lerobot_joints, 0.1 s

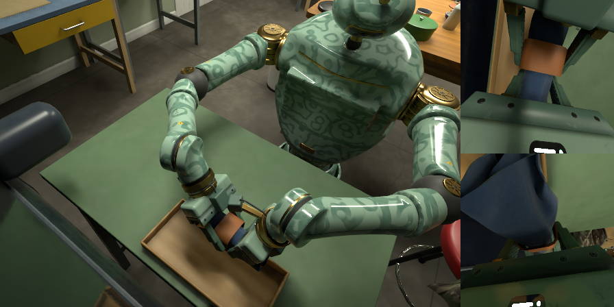R joints 100 17 -73 63 -99 84 106, 657 3 931, 5 64 -76, -100 -1 -7, 66. L joints 108 16 -84 63 -107 93 -73, 657 35 925, 7 -38 -92, -100 0 -8, 48. Torso joints 189. Base. Camera 886 125 1505, -55 -34 -76, -59 80 7
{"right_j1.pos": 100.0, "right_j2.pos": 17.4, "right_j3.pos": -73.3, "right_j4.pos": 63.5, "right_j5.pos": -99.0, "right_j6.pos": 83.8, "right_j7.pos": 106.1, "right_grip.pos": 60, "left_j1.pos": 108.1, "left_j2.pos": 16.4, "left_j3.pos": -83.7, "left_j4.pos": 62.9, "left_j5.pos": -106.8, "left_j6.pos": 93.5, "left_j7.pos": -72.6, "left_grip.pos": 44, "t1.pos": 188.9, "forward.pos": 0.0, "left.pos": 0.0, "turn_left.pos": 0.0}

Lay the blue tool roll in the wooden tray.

{"right_j1.pos": 101.4, "right_j2.pos": 10.2, "right_j3.pos": -74.0, "right_j4.pos": 45.6, "right_j5.pos": -97.5, "right_j6.pos": 85.2, "right_j7.pos": 93.8, "right_grip.pos": 54, "left_j1.pos": 107.9, "left_j2.pos": 8.6, "left_j3.pos": -84.6, "left_j4.pos": 45.1, "left_j5.pos": -105.9, "left_j6.pos": 92.8, "left_j7.pos": -82.0, "left_grip.pos": 41, "t1.pos": 189.0, "forward.pos": 0.1, "left.pos": 0.0, "turn_left.pos": 0.0}
